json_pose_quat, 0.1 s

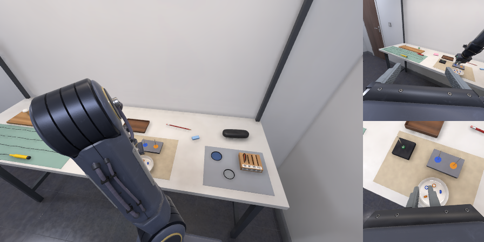R 281 -490 905, 23 -44 -87, -89 -45 -1, 22. L 383 32 1104, 47 -87 -13, -88 -47 -1, 110. Camera -15 -84 1510, 12 -74 -66, -99 -16 0
{"right": {"position": [0.281, -0.490, 0.905], "rotation": [0.131, 0.823, -0.506, 0.223], "gripper": 0.022}, "left": {"position": [0.383, 0.032, 1.104], "rotation": [0.337, 0.644, -0.389, 0.567], "gripper": 0.110}}

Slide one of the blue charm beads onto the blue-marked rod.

{"right": {"position": [0.245, -0.459, 0.892], "rotation": [0.137, 0.809, -0.531, 0.213]}, "left": {"rotation": [0.336, 0.644, -0.389, 0.567]}}
